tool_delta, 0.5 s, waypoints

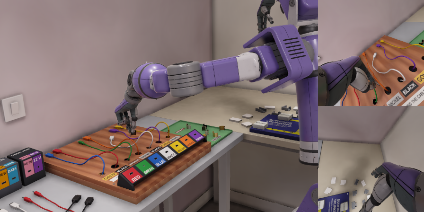R 520 208 1940, 9 88 -46, -22 47 85, 96, tips 15 -12 123, 21 106 124, 4 106 125, -13 107 122. L -131 507 1370, 8 99 -7, 72 -11 -68, 0, tips 16 -38 124, 17 -52 125, 6 -44 66, -10 -42 59. Base. Camera 645, -1 29 96, 100 5 0

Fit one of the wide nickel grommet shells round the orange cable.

R500500500501500500500t500500500 L540490546494503500500t501495499i500505498m500500501r500500501 B500500500
